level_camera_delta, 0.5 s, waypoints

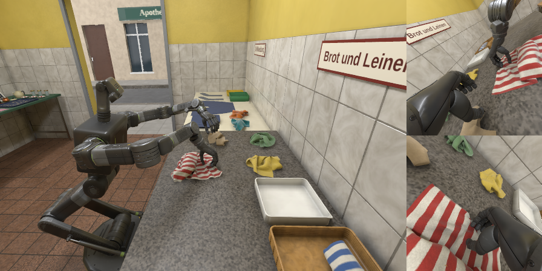R 8 582 933, -10 99 0, 99 10 3, 30, tips 15 25 124, 21 69 125, 4 69 126, -12 70 121, -27 72 110. L 31 499 1174, 21 91 -35, -48 41 78, 50, tips 15 -14 125, 21 -79 125, 4 -79 125, -13 -80 122, -28 -81 109. Base. Camera 604, -1 41 91, 100 3 0

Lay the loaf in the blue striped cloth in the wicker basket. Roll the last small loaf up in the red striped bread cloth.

R500505500t500500500i500500500m500500500r500500500l500500500 L500500500500500500499t500500500i500500500m500500500r500500500l500500500 B500500500
